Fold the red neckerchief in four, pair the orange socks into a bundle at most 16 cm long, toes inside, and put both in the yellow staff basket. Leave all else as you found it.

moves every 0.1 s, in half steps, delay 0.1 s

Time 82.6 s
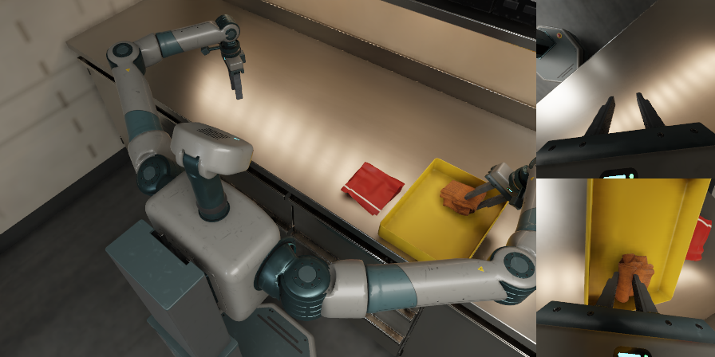C551 R635779443466589532435454560032e609718351 L452759565499600500467500594050e377690525

R506430489489510492500
R492426498487520493500
R476432509486530497500
R466442518486538497500e497456504
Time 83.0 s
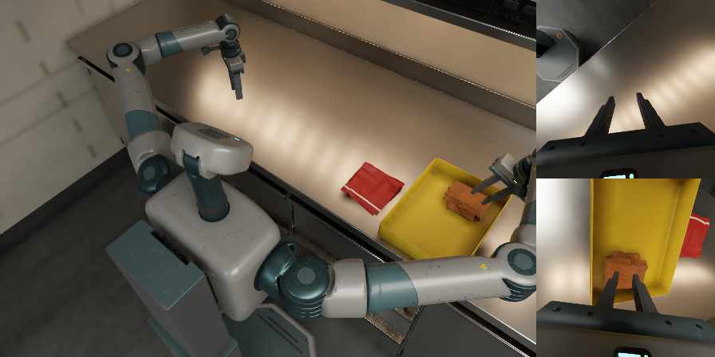C551 R637768441472592528436461566032e609711350 L452759565499600500467500594050e377690525

R458448524488542500500
R456452526488542500500
R452458527488542500500
R449468531488544500503
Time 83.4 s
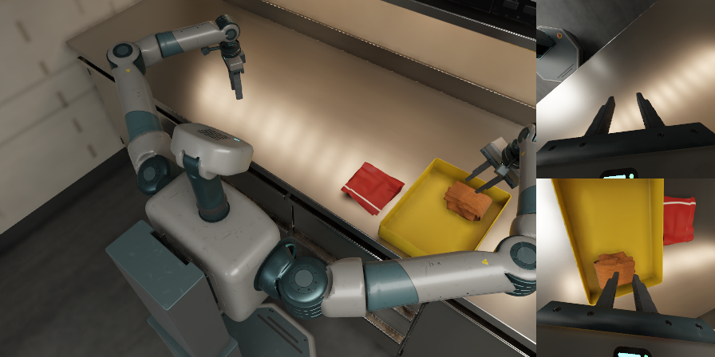C551 R630759445480594526454467582032e609704350 L452759565499600500467500594050e377690525

R444480534490544500500
R438490536490544500500
R433502540488542500500
R431510541488542500504
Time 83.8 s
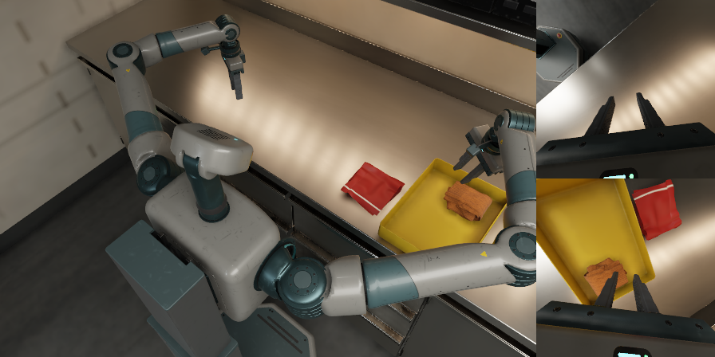C551 R623755450486596524474473593035e608700353 L452759565499600500467500594050e377690525

R430514543488542500500
R428514543488544500500
R428514543488544500500e485482564
R428514543490544500505e483478566
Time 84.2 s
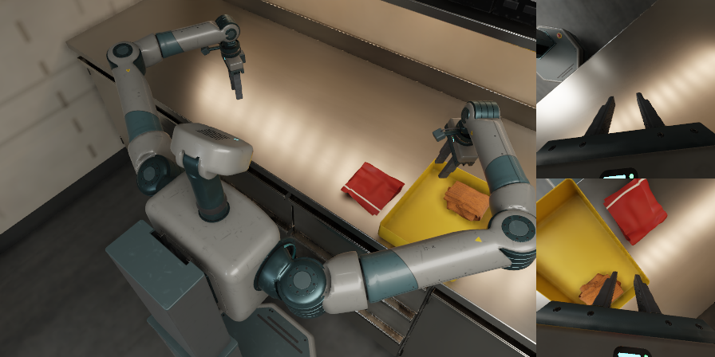C551 R609757459493598518502482598039e607697362 L452759565499600500467500594050e377690525

R431516541490542500500e480480569
R431516541488542500500e476486577
R430516543488542500500
R428514543488544500504
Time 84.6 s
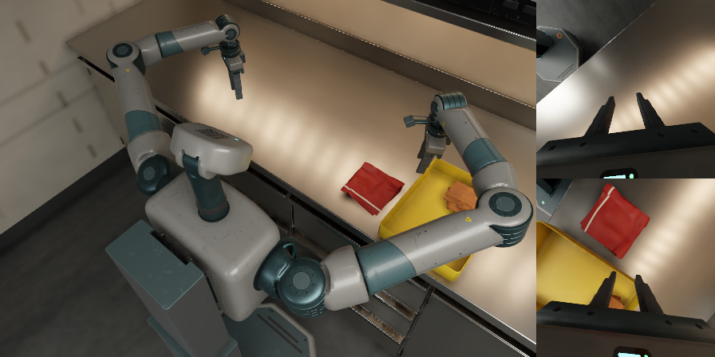C551 R597760467497599512528489595044e604693373 L452759565499600500467500594050e377690525

R428516543488544500500
R429516541488542500500
R430514543490542500500
R435514540490540500500
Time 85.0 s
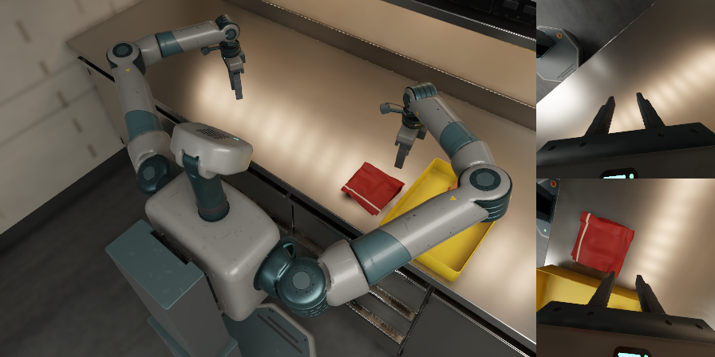C551 R586763475499600506550495587048e598692388 L452759565499600500467500594050e377690525

R454510525494528499500
R476504509496514499503
hold
hold
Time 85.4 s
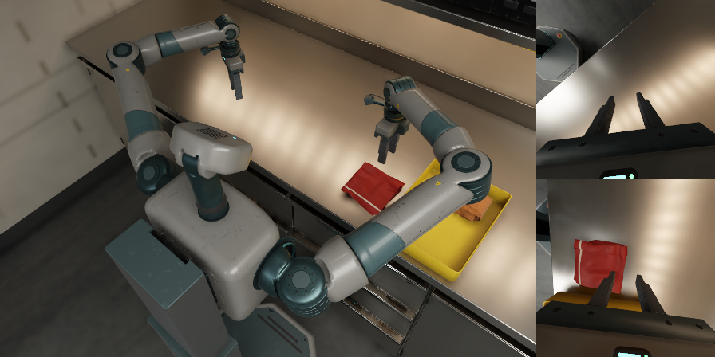C551 R575765482501600500567500574050e593692398 L451759565499600500467500594050e377690525

hold
hold
hold
hold
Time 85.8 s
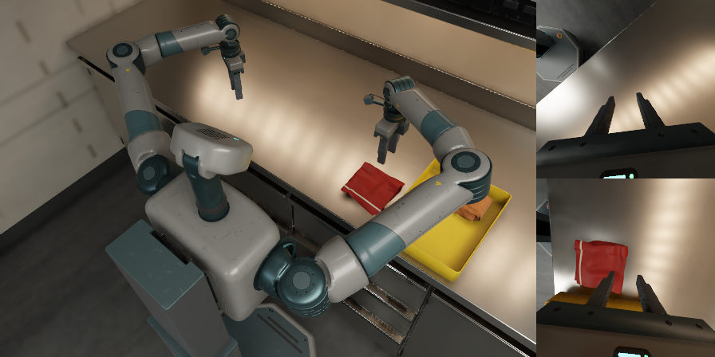C551 R575765481500600500567500574051e593691398 L452759565499600500467500594050e377690525

hold
R503498496
hold
R503498496
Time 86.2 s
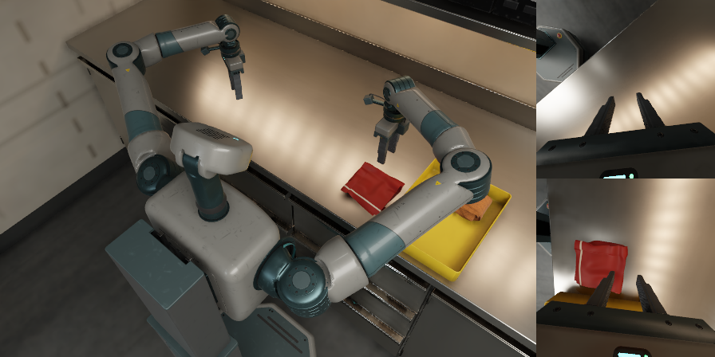C551 R575765482500600500567500574051e593691398 L452759565499600500467500594050e377690525

hold
hold
R499538484
R499574473
R498594469
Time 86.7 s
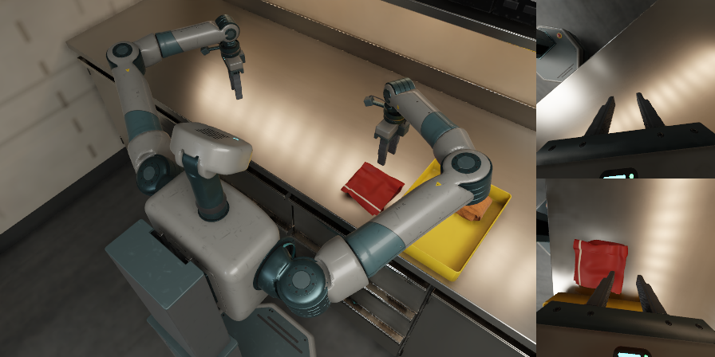C551 R576768481500600500567500574051e594692398 L451759565499600500467500594050e377690525

R500584478e512542492
R499568485
R498552491500500500489
R497532493
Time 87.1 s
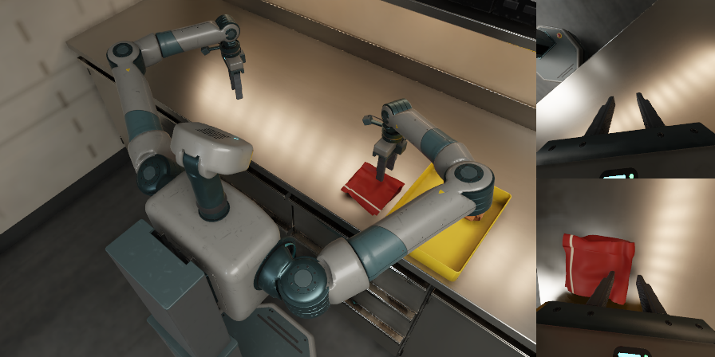C551 R576782477500600500567500574051e596700396 L452759565499600500467500594050e377690525

R499514494502500500490
R499502494
R497498493500500500490 L501496496
R497498493500500500500
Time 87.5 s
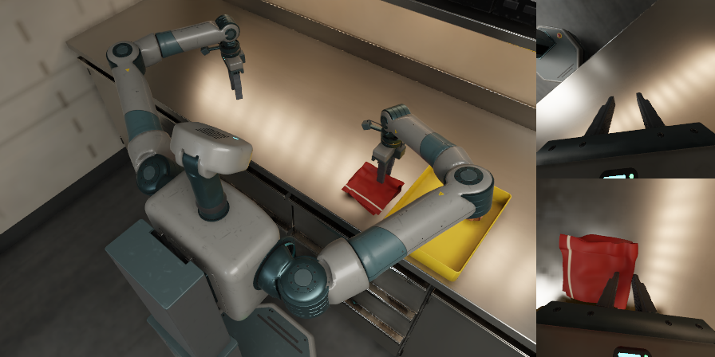C551 R575786477500600500567500574020e597702395 L452759565499600500467500594050e376690525

R495498495500500500490
R497498495
R497498493500500500495
R497498493500500500495
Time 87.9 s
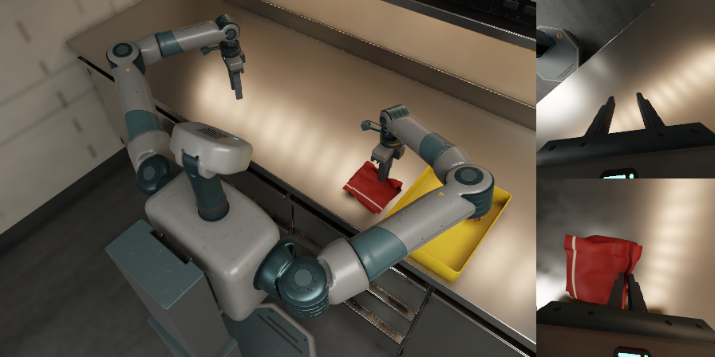C551 R575786476500600500567500574010e597702395 L452759565499600500467500594050e377690525

R497498493
hold
hold
hold
R490458488500506500500
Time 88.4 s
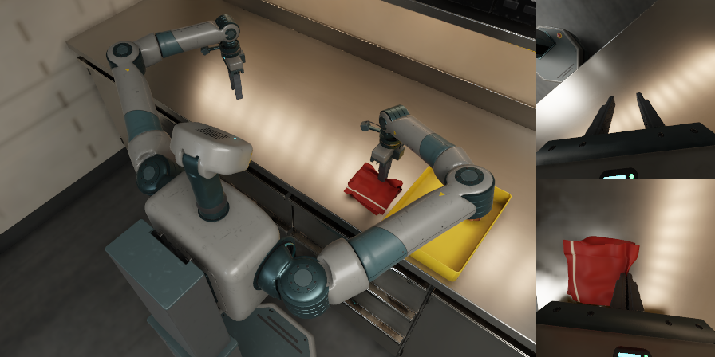C551 R574786476500600500567500574003e597702395 L452759565499600500467500594050e377690525

R482418476500514500500
R476388469500520500500
R475382464500526500500
R475382462500534500500e495428475
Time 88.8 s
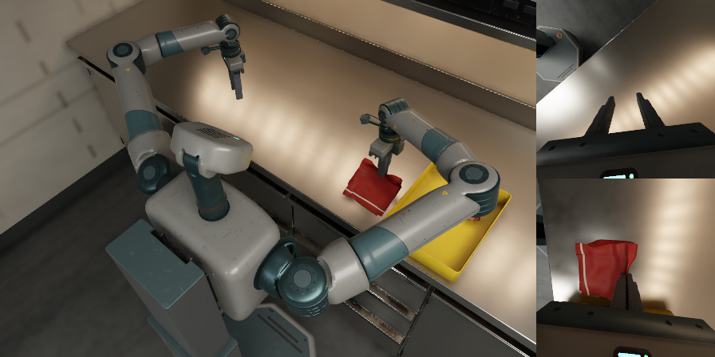C551 R572775473500600500572500569003e597695392 L452759565499600500467500594050e377690525

R479386463500540500500e493428472
R482398466500544502500e491434476
R486414467500546502500
R492436470500548502500
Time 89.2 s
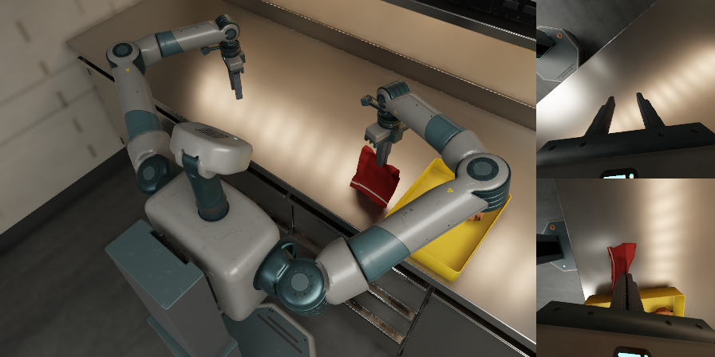C551 R568755467501600500586499551003e597683387 L452759565499600500467500594050e377690525

R496452471500548500500
R499466473498546500500
R501472476498546500500
R502480478500546500500
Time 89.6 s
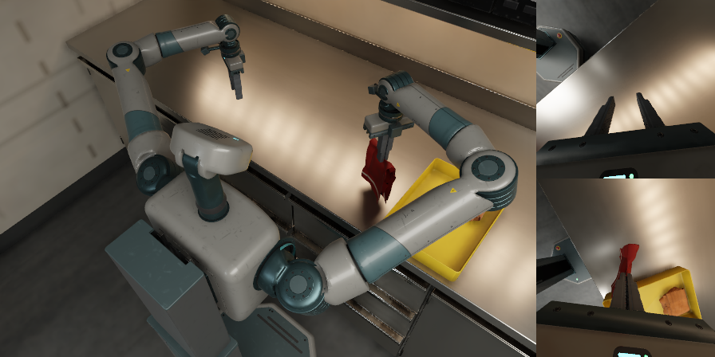C551 R567746462500600500597500524003e596676382 L452759565499600500467500594050e377690525

R504484478500546500500
R504490478500546500500
R504492478500546500500
R506494479500546500500
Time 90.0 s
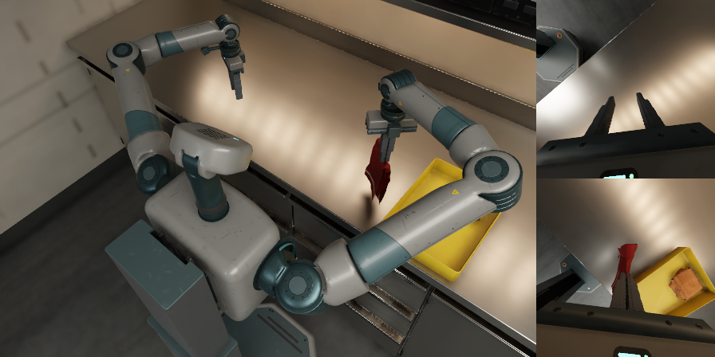C551 R567743460500600500600500500003e596673379 L452759565499600500467500594050e377690525

R506494479500546500500e499486484
R506496479500548500500e499486485
R506496479500548500500e499486485
R506496481500546500500e499488485
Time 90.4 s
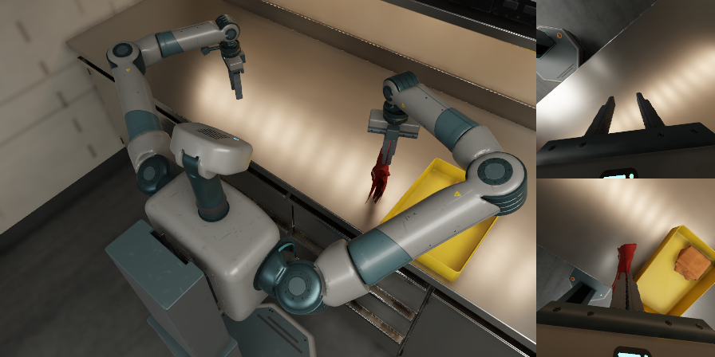C551 R568742456500600500595500468003e596670375 L452759565499600500467500594050e377690525

R506498481500546500500
R506498479500546500500
R506496481500544500500
R503496484500530500500
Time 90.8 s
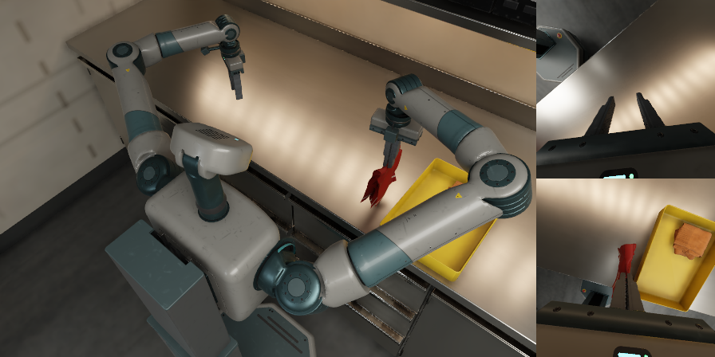C551 R569742453500600500582500442003e596668372 L452759565499600500467500594050e377690525

R502498490
hold
hold
hold
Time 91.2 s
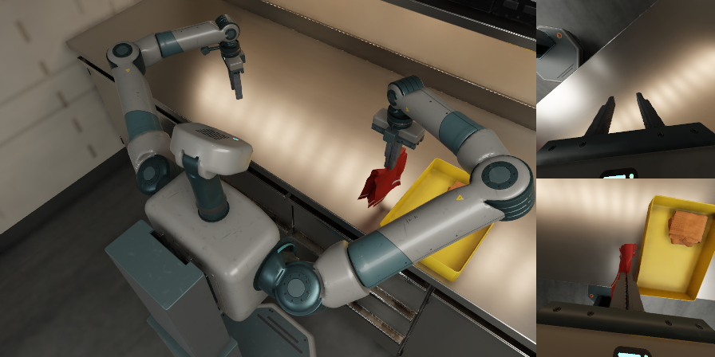C551 R569742451500600500573500432003e596667371 L452759565499600500467500594050e377690525

hold
hold
hold
hold
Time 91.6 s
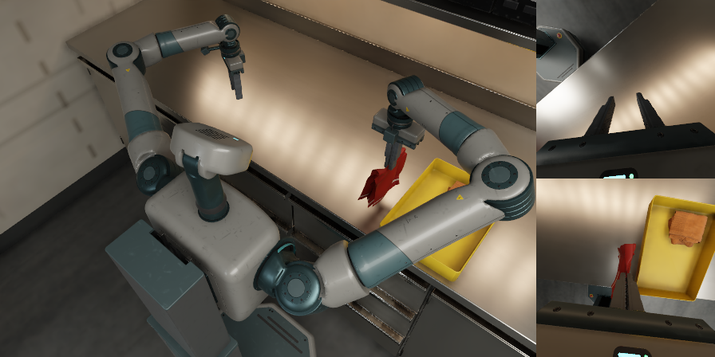C551 R569742451500600499573500432003e596667371 L452759565499600500467500594050e377690525

hold
hold
hold
hold
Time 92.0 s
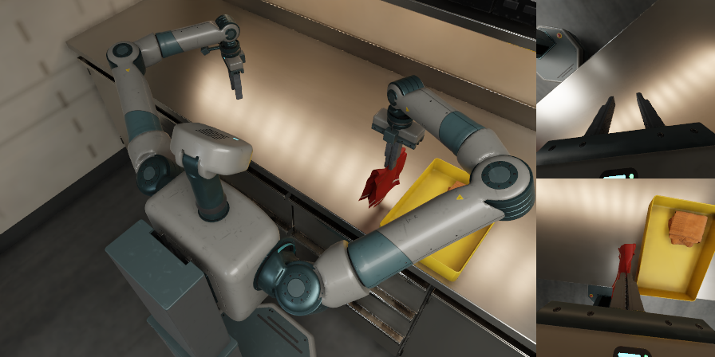C551 R569742451500600499573500432003e596667371 L452759565499600500467500594050e377690525

hold
R528518471505502505500
R556540444510502510500
R579556424512502513500
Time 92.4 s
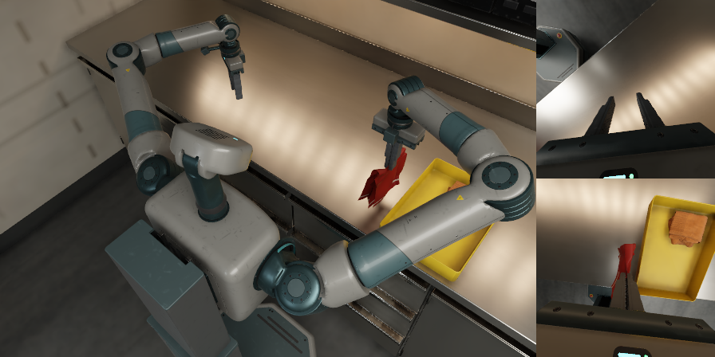C551 R569742451500600500573500432003e596668369 L452759565499600500467500594050e377690525

R584558417513500515500e542570382
R582558418513500515500e532568382
R579558422511500515500
R579560424512500513500
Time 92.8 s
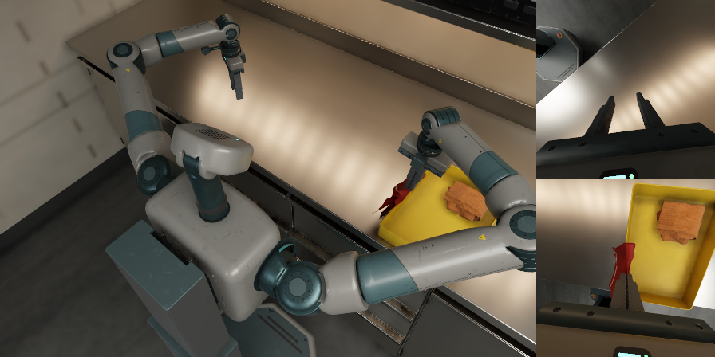C551 R583751439492599507572510432003e604680347 L452759565499600500467500594050e377690525

R578560426514500513500
R576564427515500515500
R573566431515500517500
R566570438513500515500
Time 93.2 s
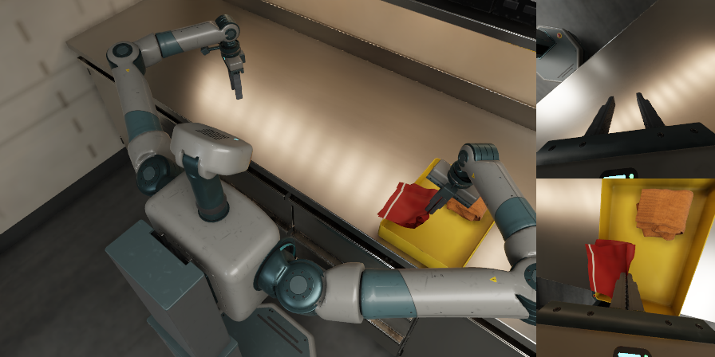C551 R598763424482597516571524434003e606693328 L452759565499600500467500594050e377690525

R558570446512500513500
R548572455508500510500e495540462
R540568461507500505508e496528477
R528546473502500500500e498512489
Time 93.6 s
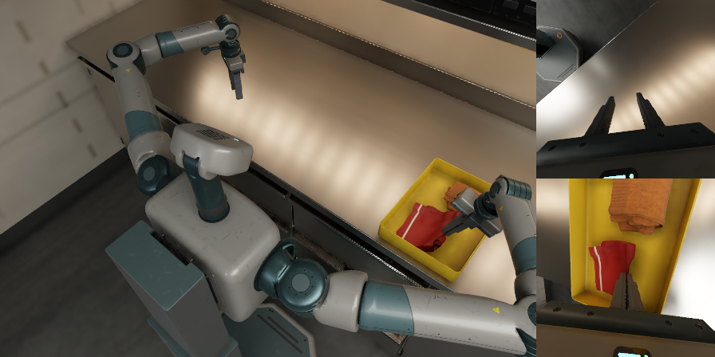C551 R609776414474594523568535436003e605703316 L452759565499600500467500594050e377690525

R518520483497500495509e500502500
R510500490493500493500
R508492491492500490500
R508480489485500483500
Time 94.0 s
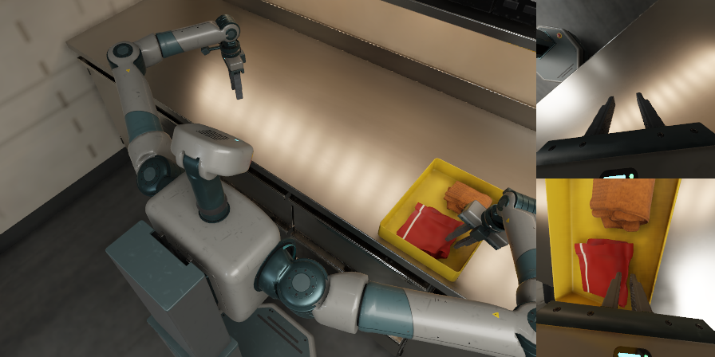C551 R613782410474594524568535436020e604705314 L452759565499600500467500594050e377690525

R511464488478500475500
R511442488475500471500
R508428489473500470511
R496410499477500473500
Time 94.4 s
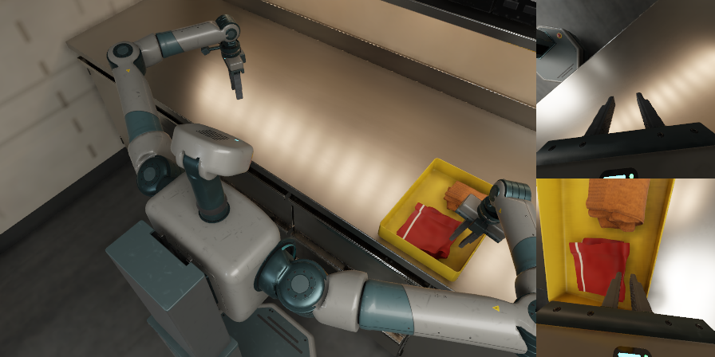C551 R615777408486598512572518433020e604700317 L452759565499600500467500594050e377690525

R484398511482500480519
R470392527490500488500e498440553
R458396534495500495520e494438550
R453398540
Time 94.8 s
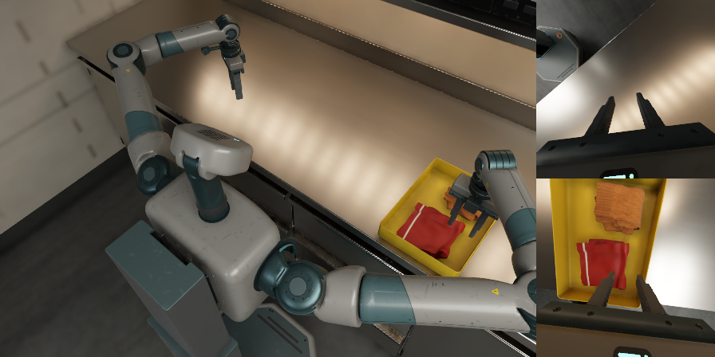C551 R613760410500600501573501432050e604690325 L452759565499600500467500594050e377690525

R454404538
R466432528
hold
hold
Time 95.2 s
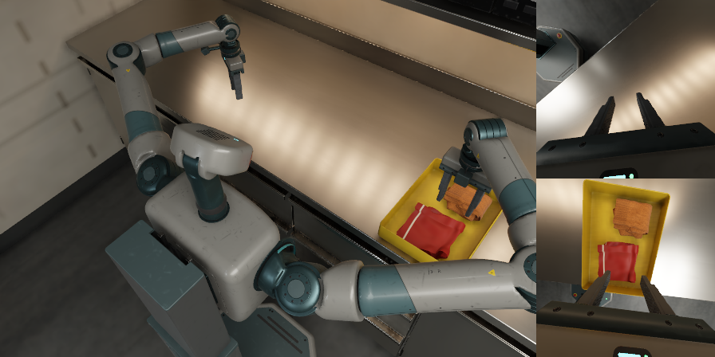C551 R606745417500600500573500432070e603681332 L452759565499600500467500594050e377690525

R500498498
hold
hold
hold
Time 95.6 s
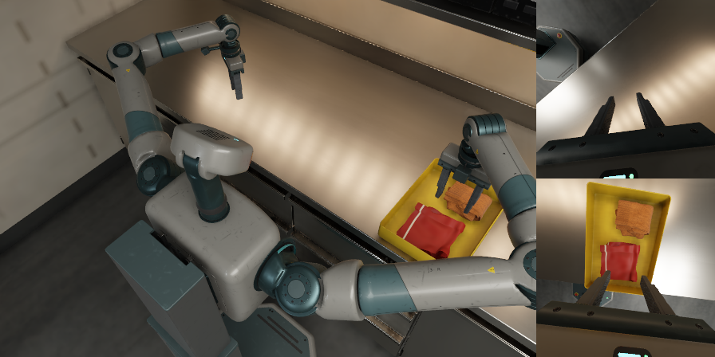C551 R605743418500600500573500432070e603680332 L452759565499600500467500594050e377690525

hold
hold
hold
hold
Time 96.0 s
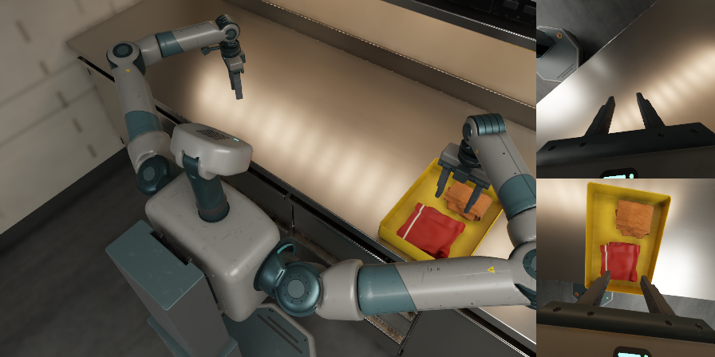C551 R605743418500600500573500432070e603680332 L452759565499600500467500594050e377690525

hold
hold
hold
hold
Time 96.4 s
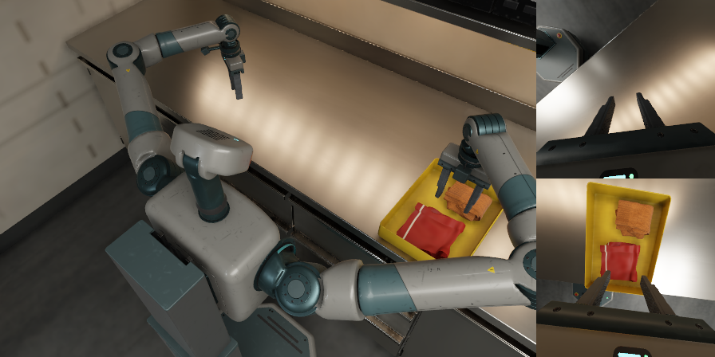C551 R605743418500600500573500432070e603680332 L452759565499600500467500594050e377690525

done
